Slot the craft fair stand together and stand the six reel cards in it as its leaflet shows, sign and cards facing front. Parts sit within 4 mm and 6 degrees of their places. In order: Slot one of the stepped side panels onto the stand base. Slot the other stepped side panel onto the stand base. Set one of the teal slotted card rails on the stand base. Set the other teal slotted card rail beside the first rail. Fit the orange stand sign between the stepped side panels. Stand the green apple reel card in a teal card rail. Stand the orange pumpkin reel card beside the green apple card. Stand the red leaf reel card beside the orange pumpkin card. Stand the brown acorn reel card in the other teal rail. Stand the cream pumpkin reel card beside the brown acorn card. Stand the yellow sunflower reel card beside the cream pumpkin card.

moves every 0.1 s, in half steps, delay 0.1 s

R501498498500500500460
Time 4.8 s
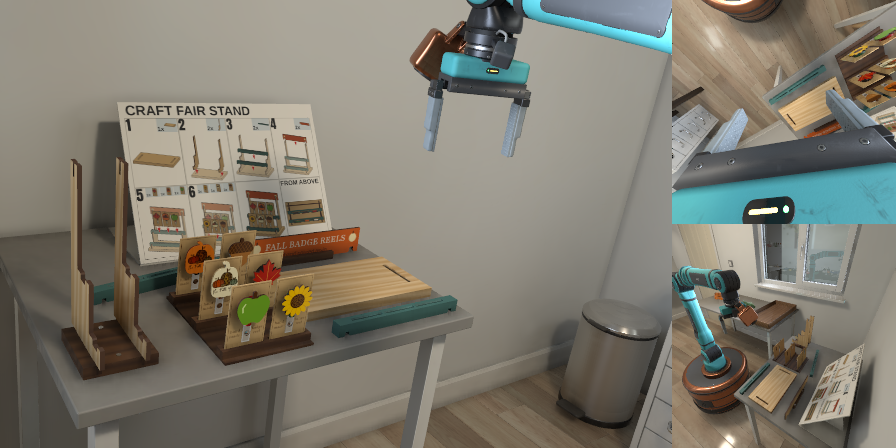C519 R553550484500600500403500478110

R489500496502500501460
R472502495504498501460
R441504491507496503460
R408502487511492504466
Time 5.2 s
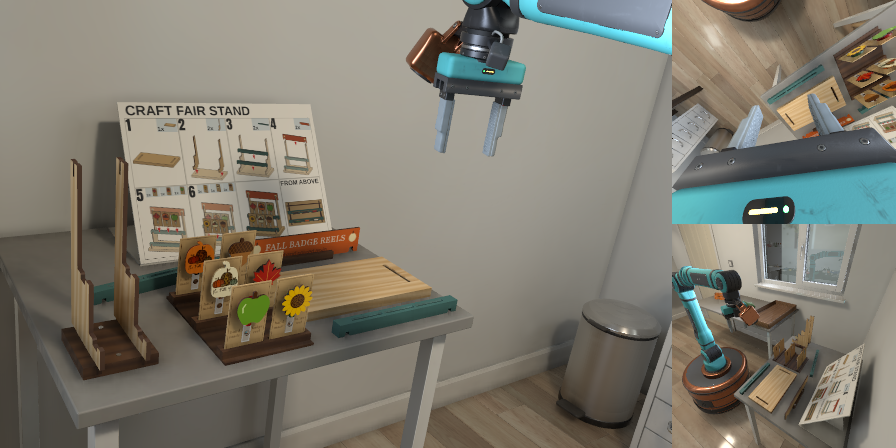C519 R550550483500600501403500477054

R382498483515490506500
R364492478518488509500
R356488477520486510500
R353484475522486511500
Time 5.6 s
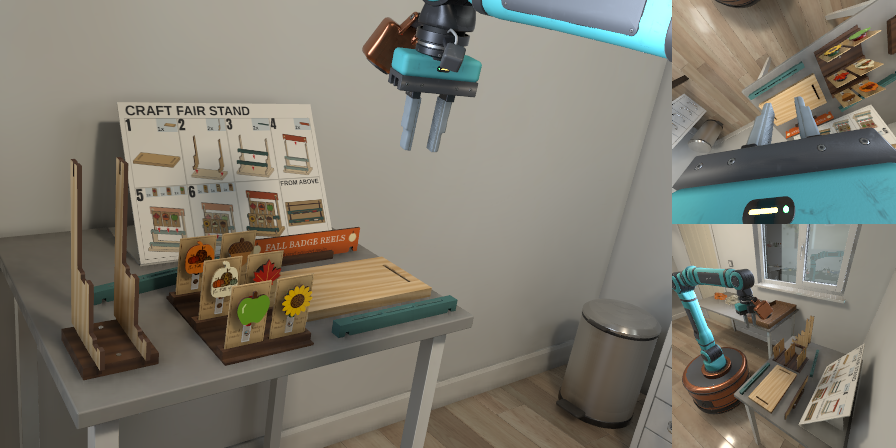C519 R532550481497600509404499472030

R353484475523484512500
R352486477525484512500
R350490476525484514500
R350492476525484514500
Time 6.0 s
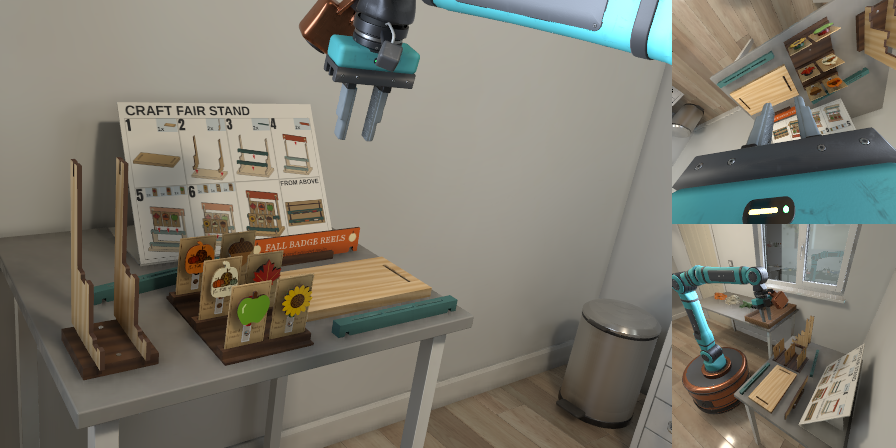C519 R505548477489597523407498463030

R350494476525482514500
R351496479525482512500
R351500479525482512500
R349504478525484512500
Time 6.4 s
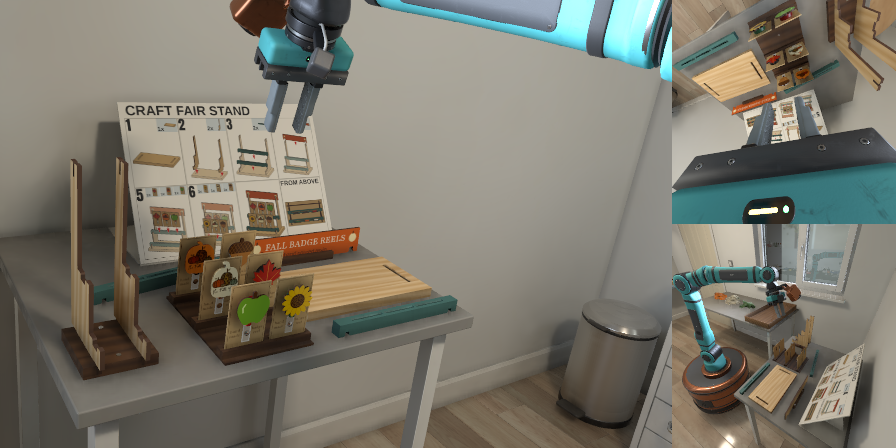C519 R484548474482593532411498455030

R351506479523484513500
R351510479521486513500
R353516480522486511500
R355524481520488510500
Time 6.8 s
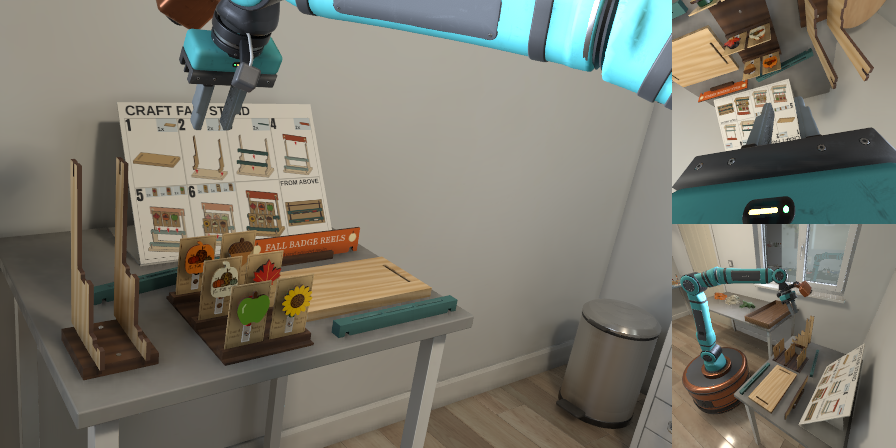C519 R460549471473587542415499448030

R370536485514490508500
R392548489
R423568499
R449586508
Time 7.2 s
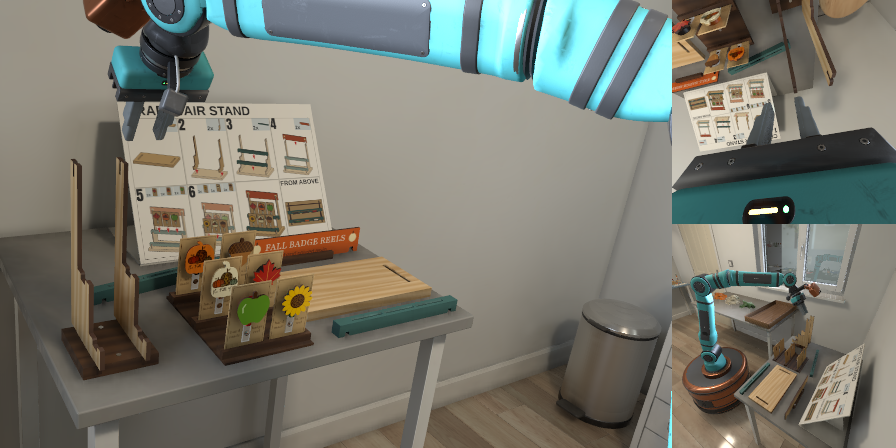C519 R440556469469583546418501443030

R471596514
R483594515
R490580513
R494566510
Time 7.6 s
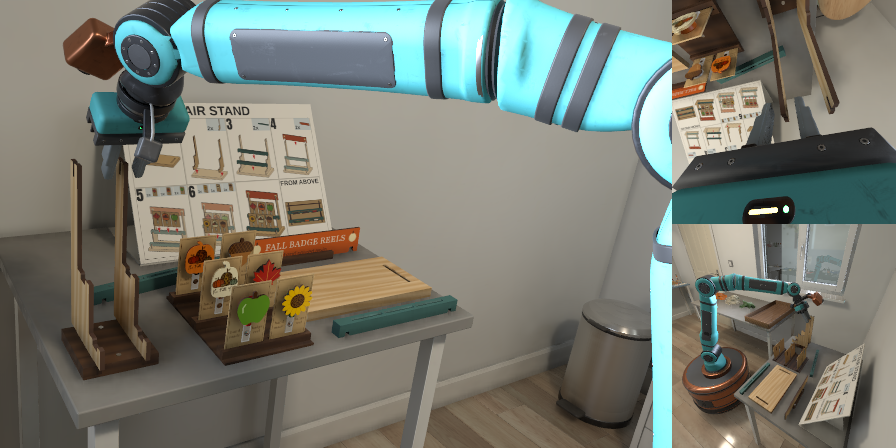C519 R435571471468582547418500443030

R497544507
R499524504
hold
hold
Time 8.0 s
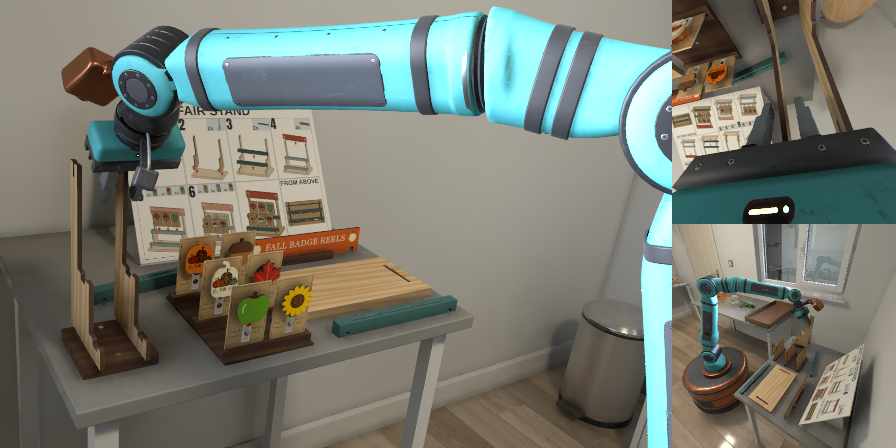C519 R434578473468582547418500443030

R503498499
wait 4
R503494497
hold
R505494498
R503494497
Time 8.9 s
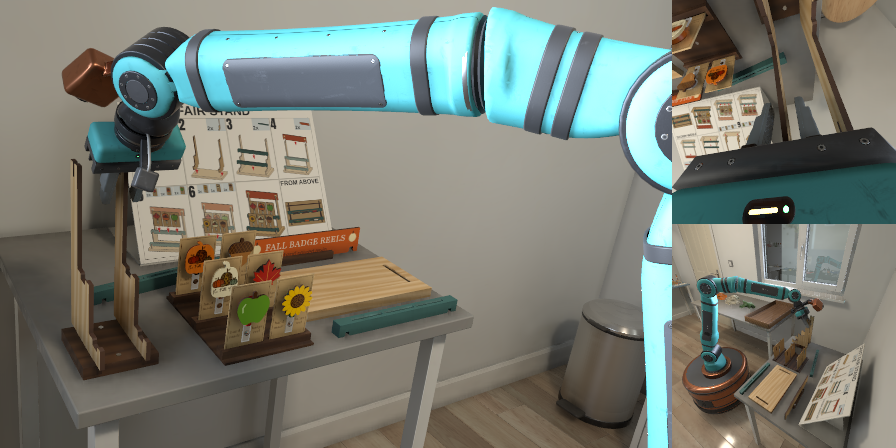C519 R434578473468582547418500443030

hold
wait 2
R503496499502500501470
hold
hold
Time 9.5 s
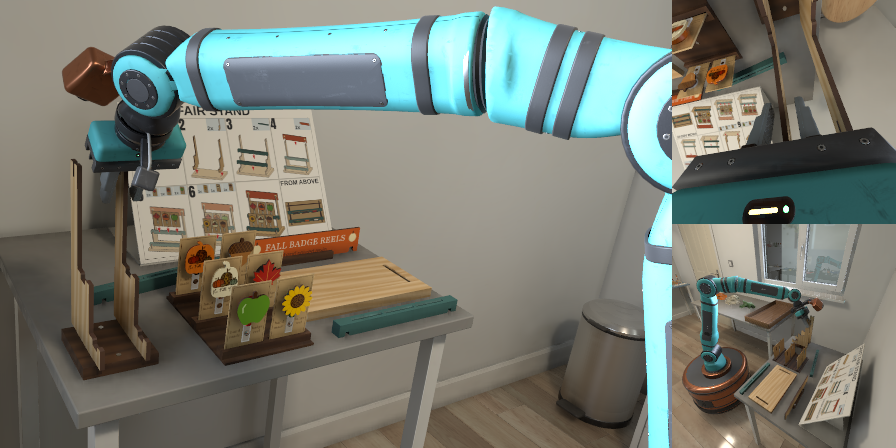C519 R434578472468582547418500443030

R503498499500500500500
R503496499
R503480499
R504460500
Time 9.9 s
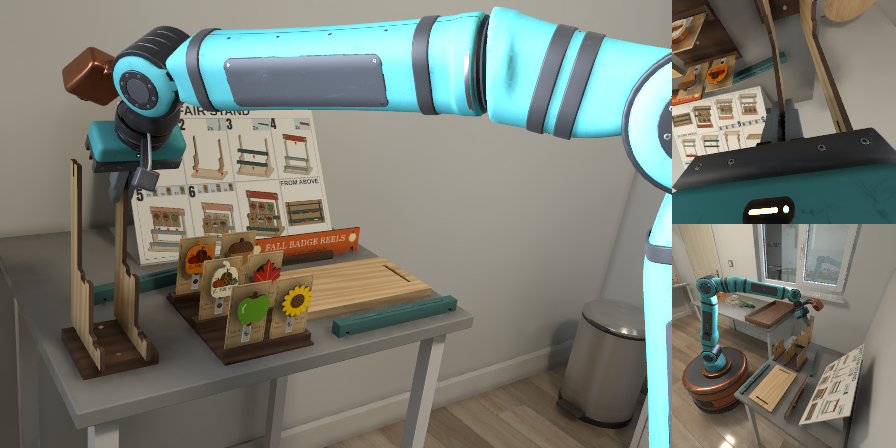C519 R434578472468582547418500443006

R509424504
R520396510
R537380526
R557378540
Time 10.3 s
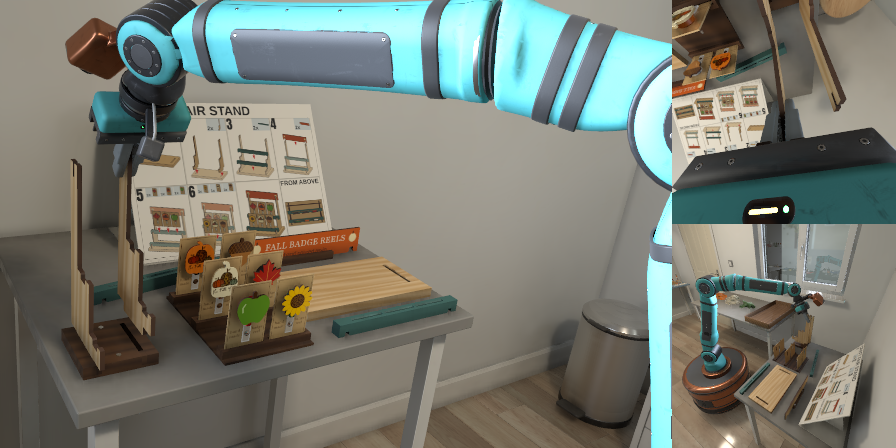C519 R435566474468582547418500443006

R574390558
R589402568
R600422579
R606438586
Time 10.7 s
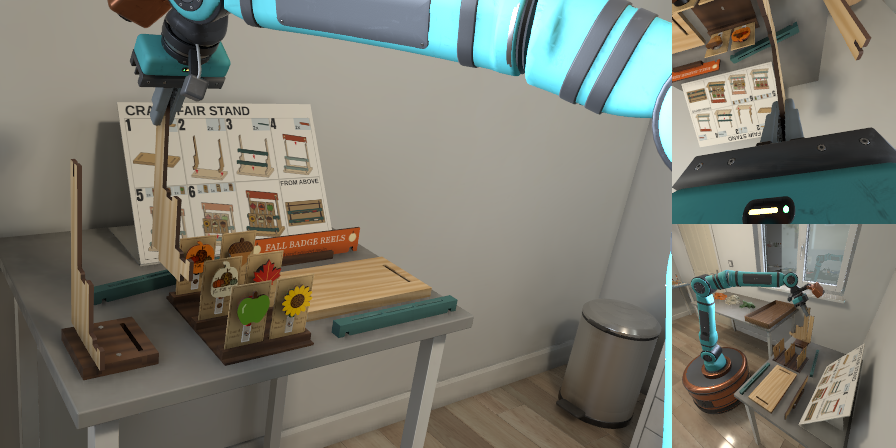C519 R447550483468582547418500443006

R611458590
R614472593
R615486594
R617498596
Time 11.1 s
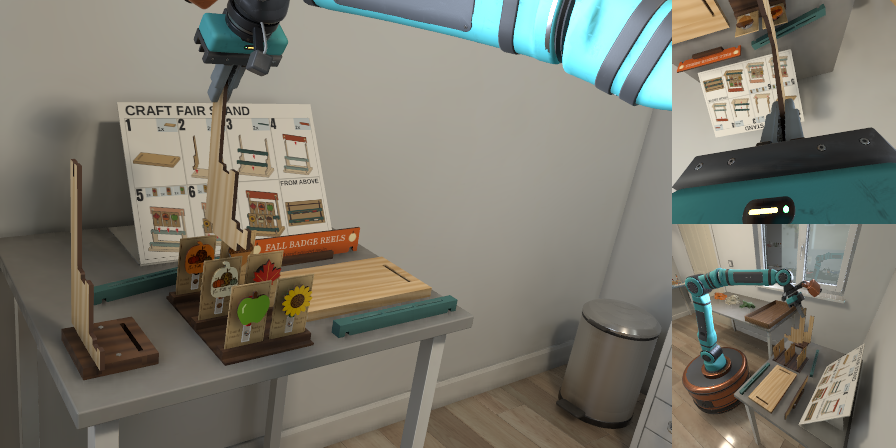C519 R464544497467582547418500443006

R617506594
R617514594
R615522594
R615528594
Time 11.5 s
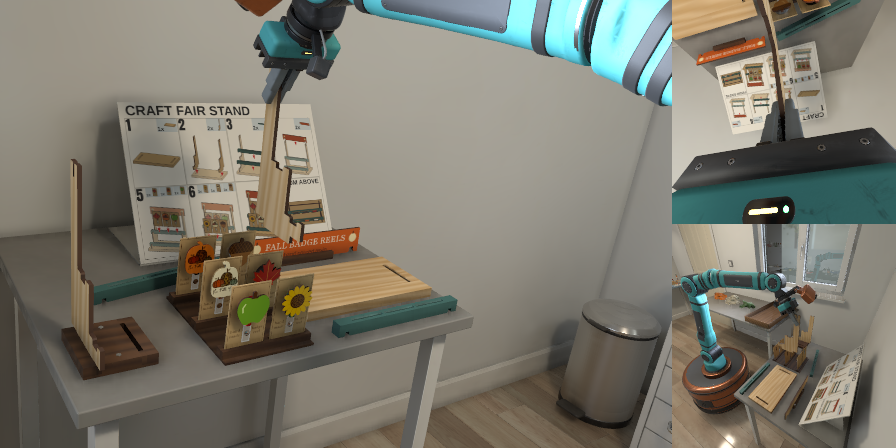C519 R484546515467582547418500443006

R616532592
R615536589
R613538588
R614540587
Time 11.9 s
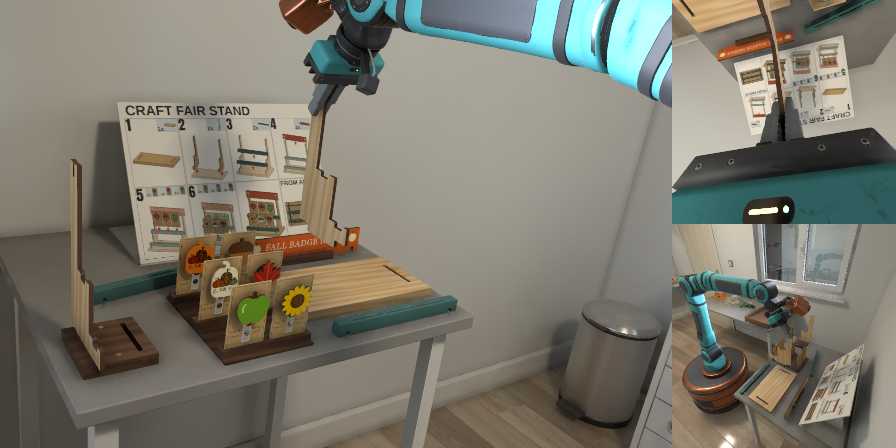C519 R499551528467582547418500443006

R614544587
R614546587
R614550587
R611554583
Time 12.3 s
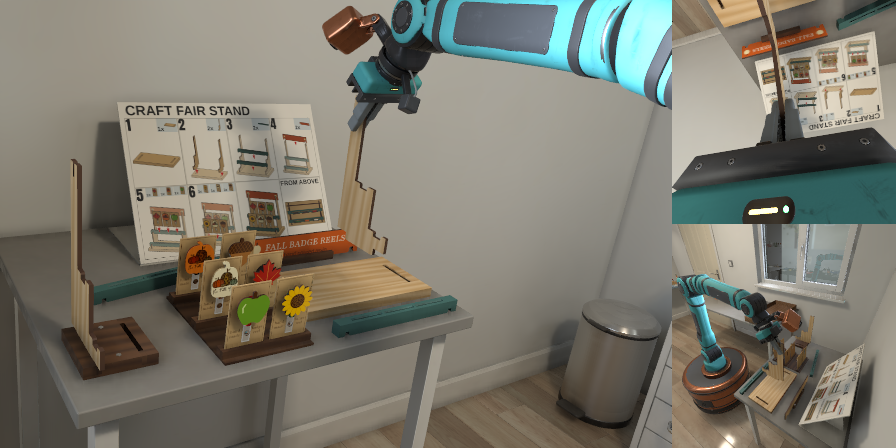C519 R517558542467582547418500443006

R601556575
R589556564
R563554542
R538548524
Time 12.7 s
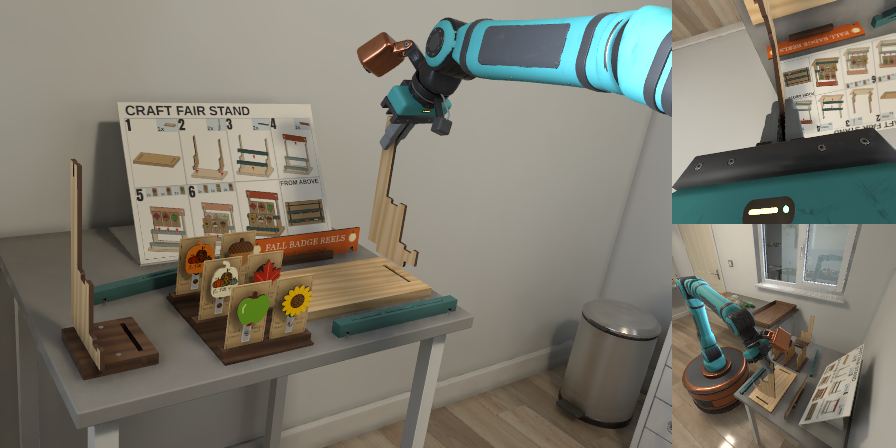C519 R532567554467582547418500443006

R518532509
hold
hold
hold
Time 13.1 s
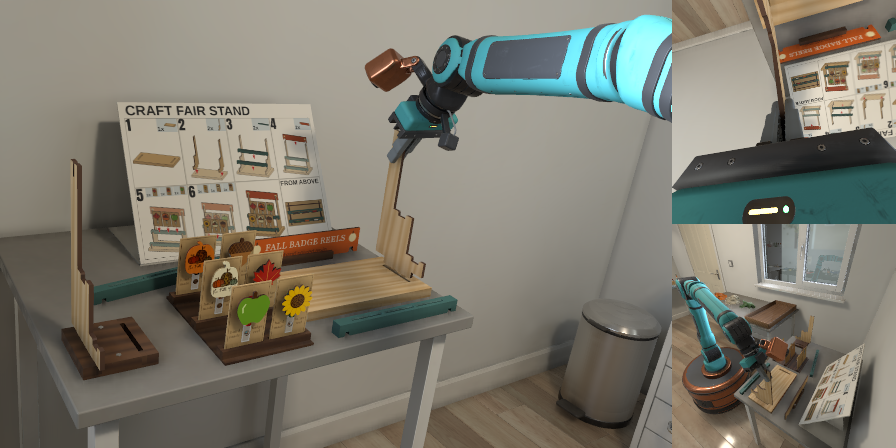C519 R536573556468582547418500443006

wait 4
R499496497
hold
hold
R501498498
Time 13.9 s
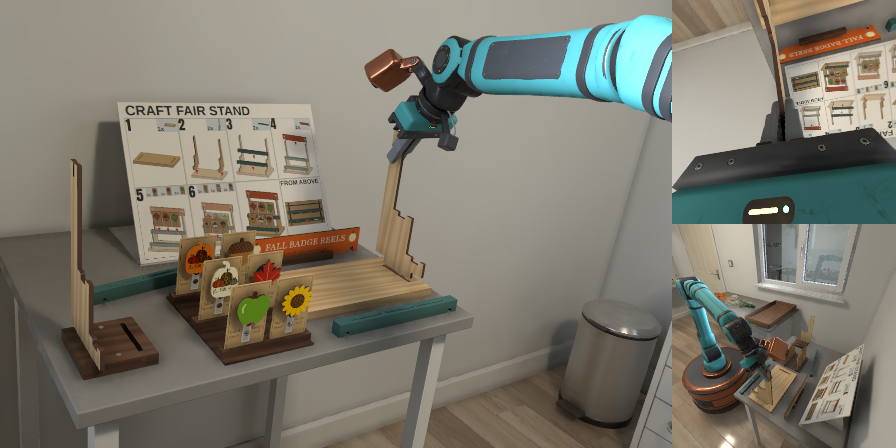C519 R535573556468582547418500443006

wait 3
R503502499500502500500
R503504499
R503508499
R501508498
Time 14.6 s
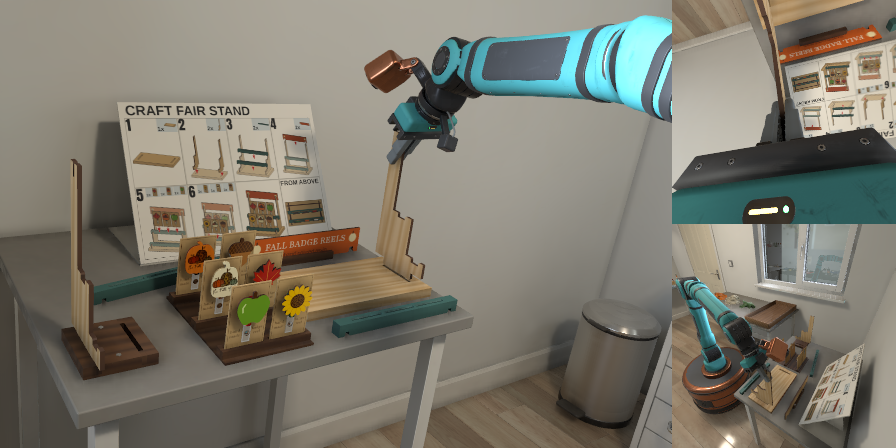C519 R536574556468582547417500444006

R501510498
R500510500
R500510500
R500510500
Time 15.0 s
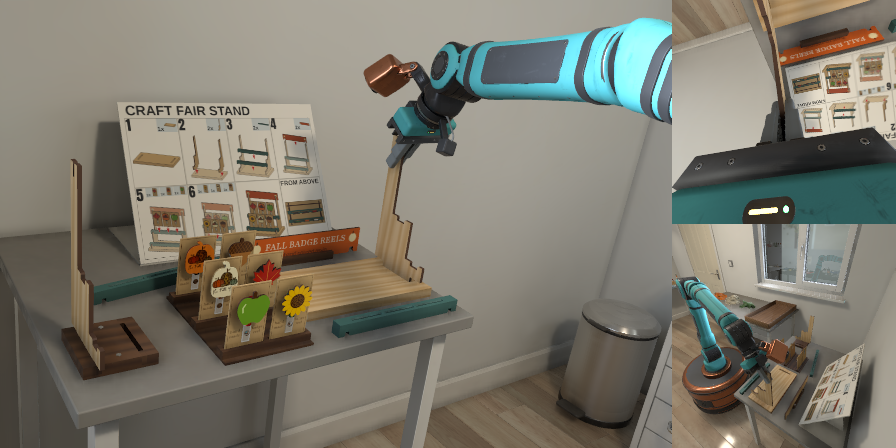C519 R536576556468582547417500444006

R501510498
R501508498
hold
hold
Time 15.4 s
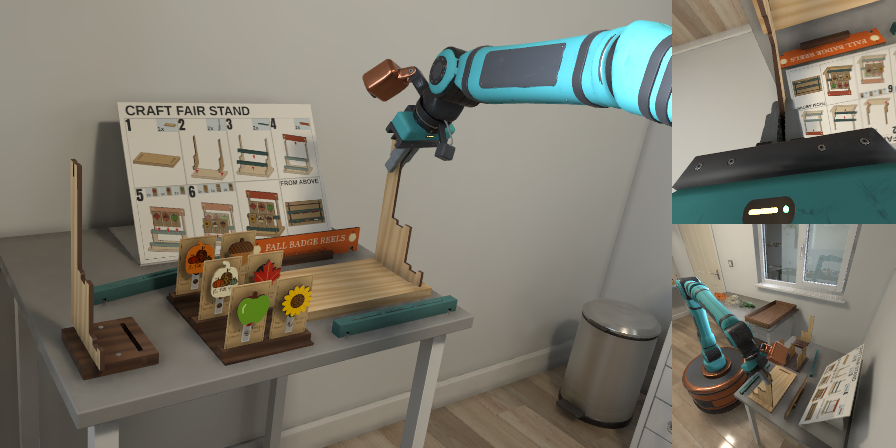C519 R535578557468582547417500444006

hold
R503500499500500500524
hold
hold
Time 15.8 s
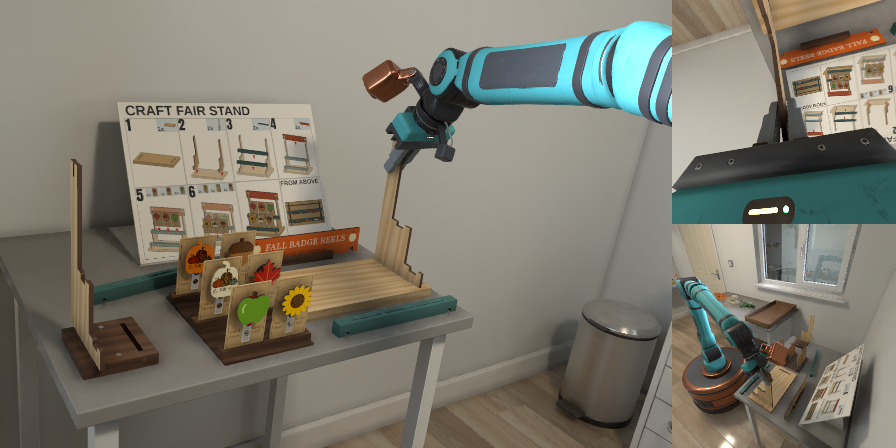C519 R536578557468582547417500444022

R501498498
R501488496
R503472493
R507444488
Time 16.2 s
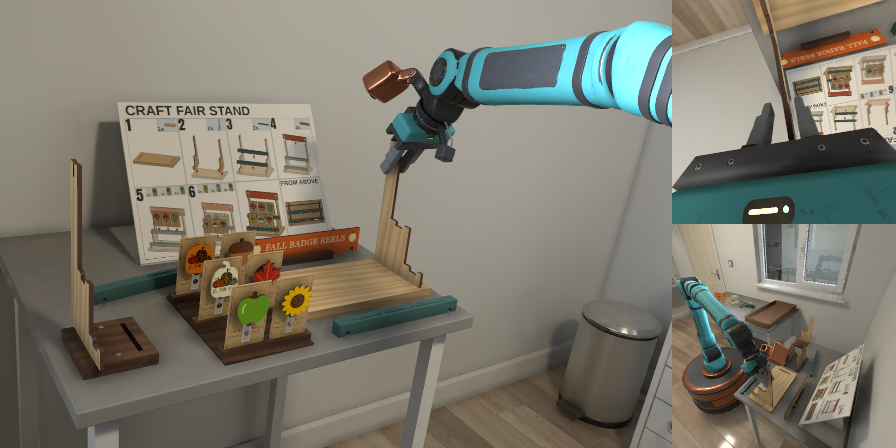C519 R536578557468582547417500444030

R511412483
R510386476
R503374467
R486378454
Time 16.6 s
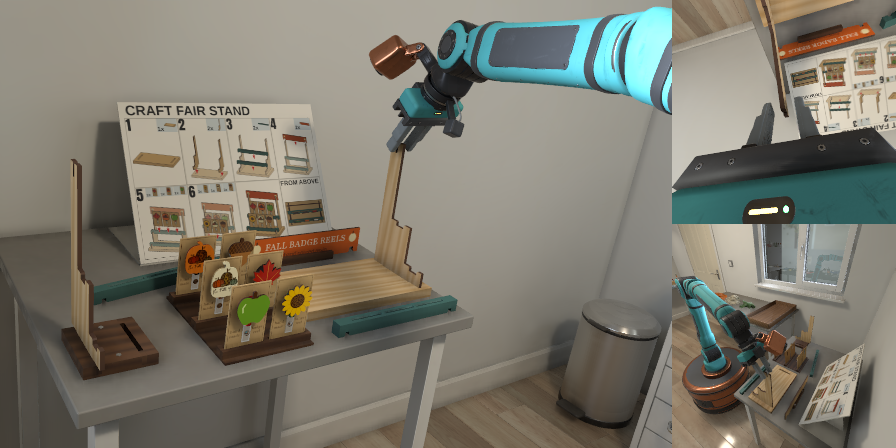C519 R537564554468582547417500444030

R462392439
R435412425
R414434414
R402450407
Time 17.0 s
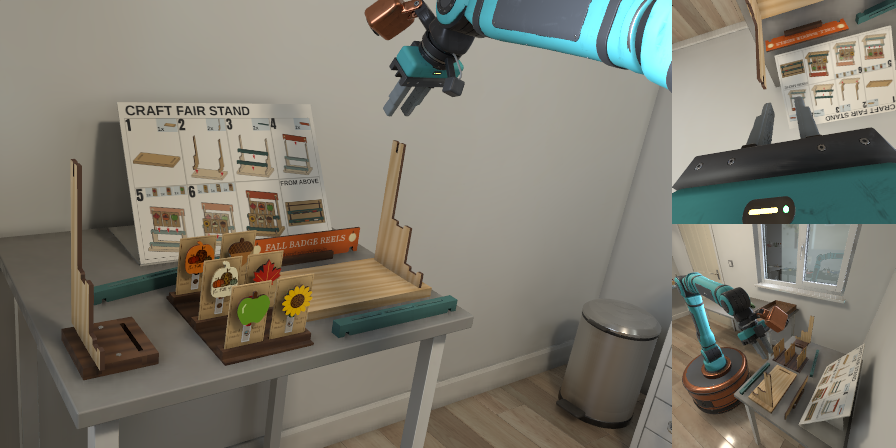C519 R530548544469583547417500444030

R395462402
R391472402
R389480401
R387484401
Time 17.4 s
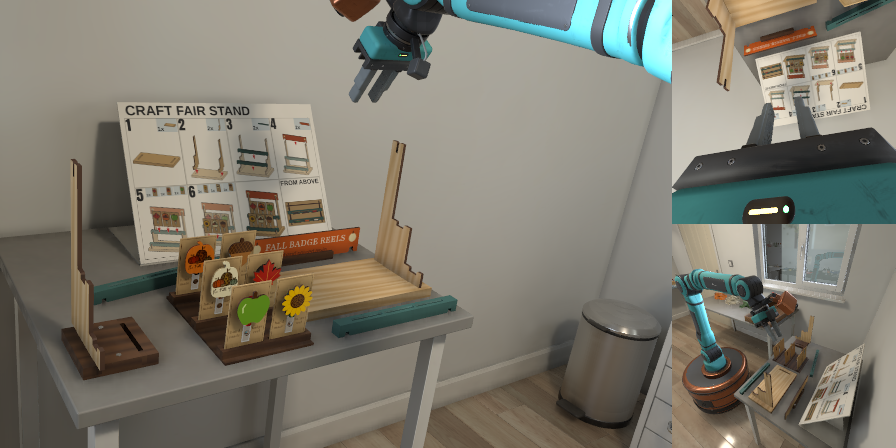C519 R513542529469582547417501444030

R387486401
R389490401
R389492401
R389494401499498502500
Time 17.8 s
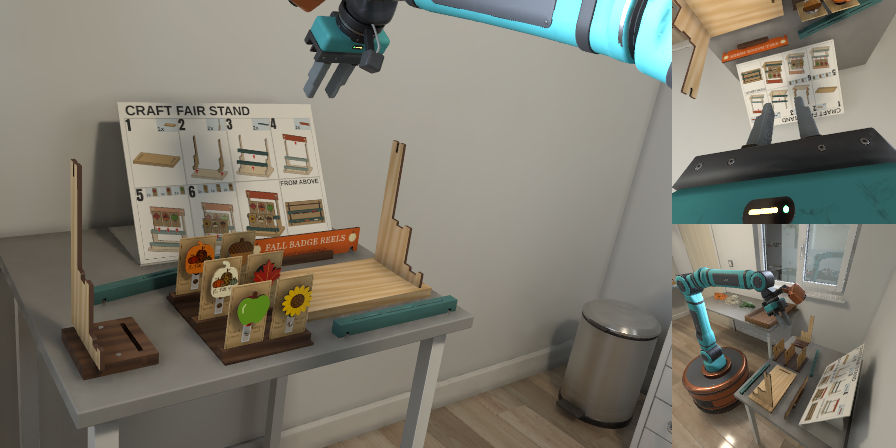C519 R493541512469582547417501444030

R387494401
R387496401
R386498403
R386500403
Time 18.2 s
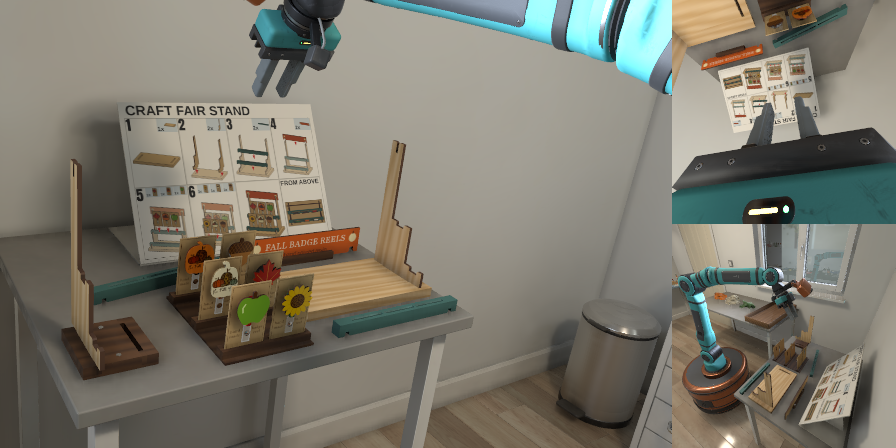C519 R477540498468582547417501444030

R386502403
R388504403
R387508405
R386510407
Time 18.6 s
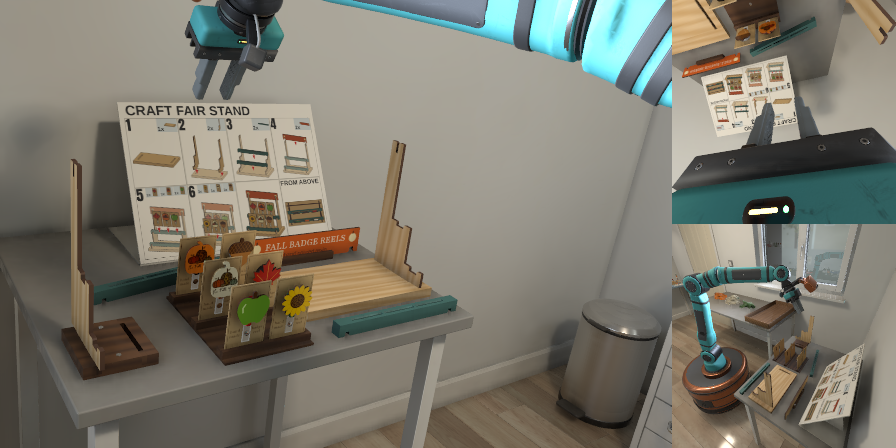C519 R458541483468582547417500444030

R384516408
R385526411
R385536415
R395552428502498501500
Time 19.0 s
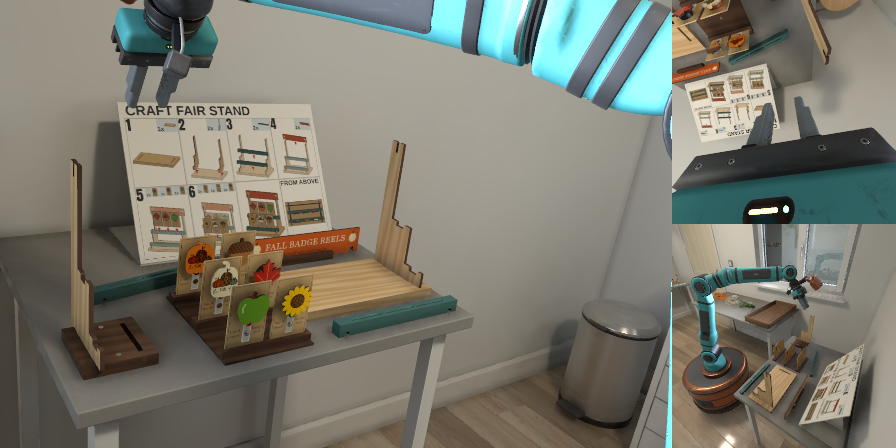C519 R440545469468582547417500444030

R409570446
R432588471
R454606492
R469612507499500502500
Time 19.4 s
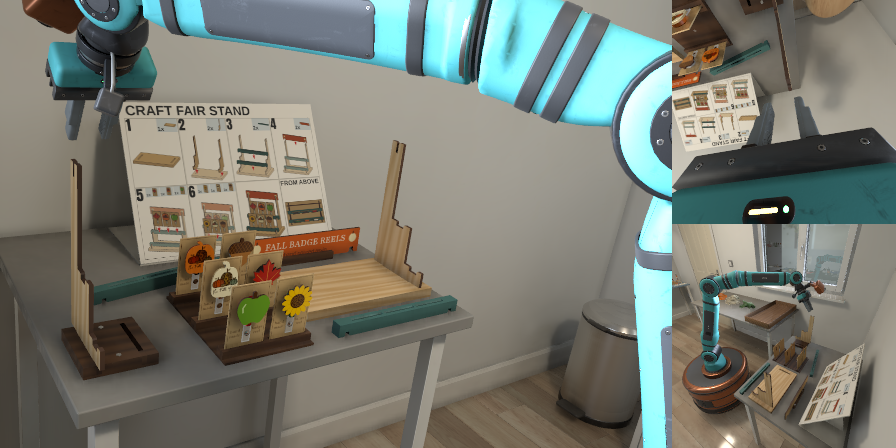C519 R425556461468582548418501443030

R480606513
R488590514
R494570510
R497550507
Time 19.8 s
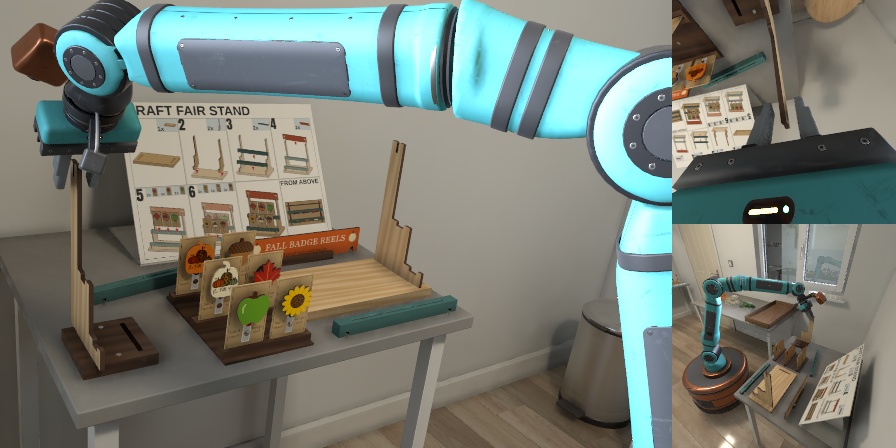C519 R422574464468582547418500443030

R499528504
hold
hold
hold
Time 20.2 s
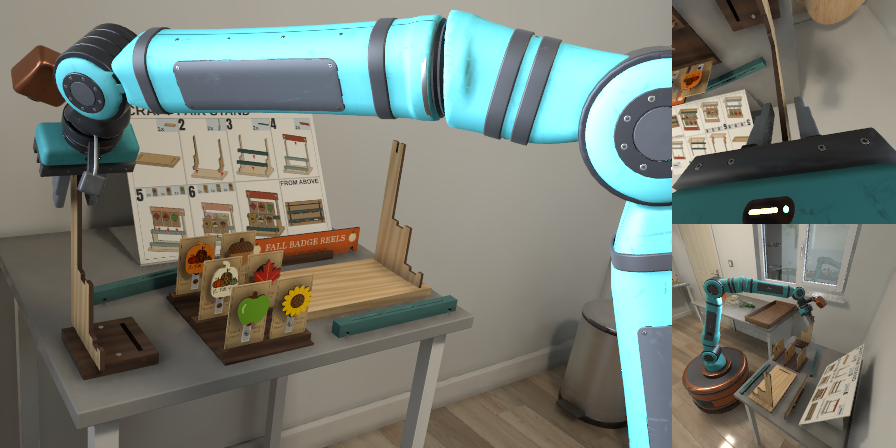C519 R421578464468582547418500443030

hold
hold
R503496499
R504496500
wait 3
R503496499500500500470
hold
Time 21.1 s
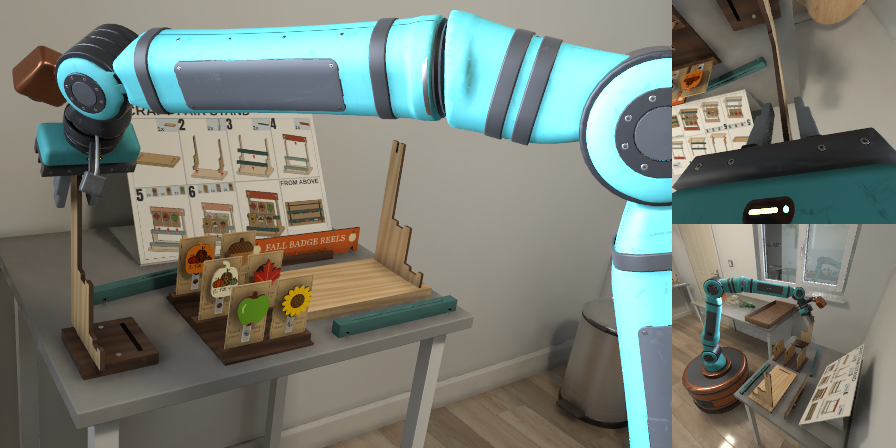C519 R421578464468582547418500443030

hold
hold
R503494499
R503482499
R503464499
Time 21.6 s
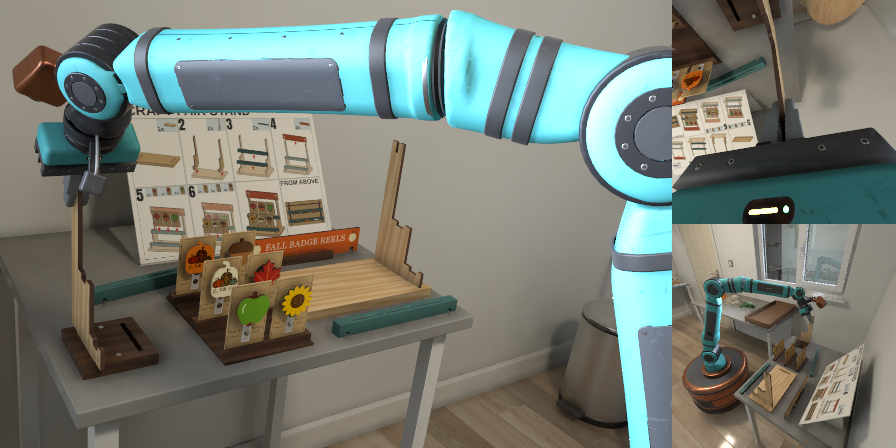C519 R421578464467582547418500443006

R512442503
R525426508
R546416520
R568410536
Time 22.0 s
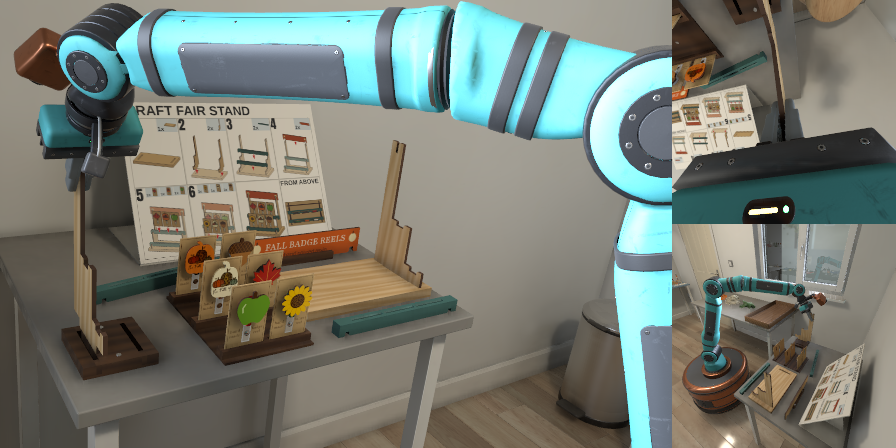C519 R423570465468582547418500443006

R586410549
R595414558
R601422564
R604428570
